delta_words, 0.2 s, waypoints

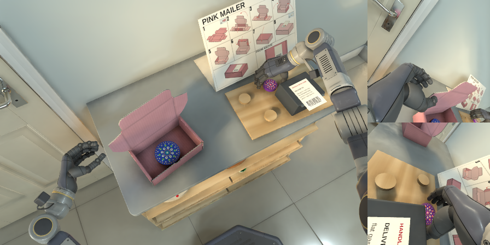R 287 884 610, -1 100 0, -100 -1 -3, 72, tips 15 4 125, 21 91 126, 4 90 125, -12 91 122, -27 92 108. L -297 732 289, 78 17 60, 61 1 -79, 29, tips 15 -25 125, 21 -69 126, 4 -69 125, -13 -70 121, -28 -72 109. Base. Camera 915, -5 89 46, 100 6 0

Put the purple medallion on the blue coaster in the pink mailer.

R right 0 tipaway 0 close 1t500501500i500499500m500498500r500498500l500497501 L right 0t500500500i500500500m500500500r500500500l500500500 B500500500
